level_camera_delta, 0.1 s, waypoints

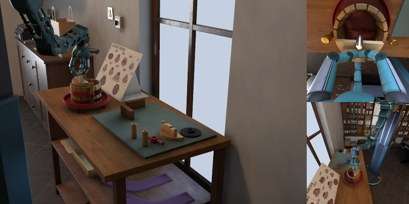R -392 486 1785, -13 99 -2, 3 -1 -100, 10, tips 0 -8 147, 8 5 148, -19 11 153. Base. Camera 678, 0 34 94, 100 0 0

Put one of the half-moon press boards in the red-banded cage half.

R500550500506503500490t500508496i485492488m528484483 B500500500
